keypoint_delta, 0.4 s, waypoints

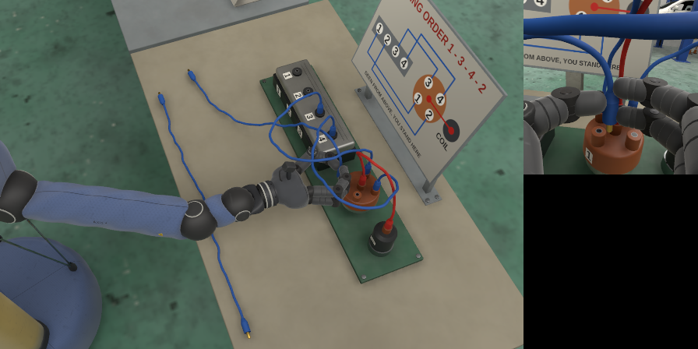R 180 1069 663, 93 5 37, 38 -6 -92, 6, tips 0 -15 157, 15 11 160, -15 16 160. Base. Camera 1251, -1 85 52, 100 1 0

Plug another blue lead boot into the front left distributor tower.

R521520526510488479503491490t500516491i500485491m500486493 B500500500
